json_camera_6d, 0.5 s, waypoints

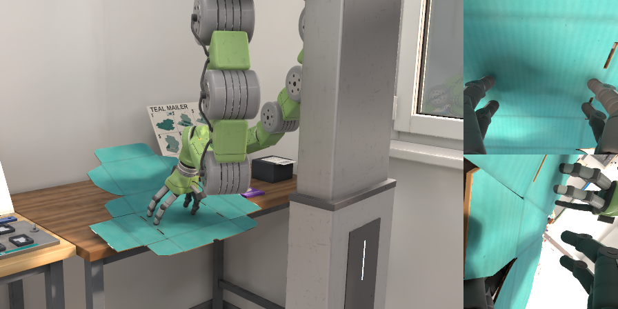R -148 79 1729, -62 42 -66, 37 -59 -72, 52, tips 19 -35 146, 18 34 146, -18 34 146, -18 -40 147. L -172 167 1572, -32 81 49, -71 14 -69, 117, tips 18 67 146, 18 -66 146, -18 -66 147, -18 66 147. Base. Camera 1324, 2 -98 -21
{"right": {"position": [-0.148, 0.079, 1.729], "rotation": [0.691, 0.691, -0.213, 0.366, -0.588, -0.721], "gripper": 0.052, "thumb": [0.019, -0.035, 0.146], "index": [0.018, 0.034, 0.146], "middle": [-0.018, 0.034, 0.146], "ring": [-0.018, -0.040, 0.147]}, "left": {"position": [-0.172, 0.167, 1.572], "rotation": [0.627, 0.569, -0.532, -0.711, 0.139, -0.690], "gripper": 0.117, "thumb": [0.018, 0.067, 0.146], "index": [0.018, -0.066, 0.146], "middle": [-0.018, -0.066, 0.147], "ring": [-0.018, 0.066, 0.147]}, "base": [0.000, 0.000, 0.000]}

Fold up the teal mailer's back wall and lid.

{"right": {"position": [-0.124, 0.083, 1.708], "rotation": [0.458, 0.883, 0.105, 0.646, -0.250, -0.721], "gripper": 0.020, "thumb": [0.019, -0.021, 0.144], "index": [0.018, 0.015, 0.142], "middle": [-0.018, 0.015, 0.142], "ring": [-0.018, -0.021, 0.144]}, "left": {"position": [-0.172, 0.181, 1.573], "rotation": [0.602, 0.631, -0.489, -0.709, 0.141, -0.691], "gripper": 0.115, "thumb": [0.019, 0.064, 0.147], "index": [0.018, -0.067, 0.147], "middle": [-0.018, -0.066, 0.146], "ring": [-0.018, 0.066, 0.146]}, "base": [0.000, 0.000, 0.000]}
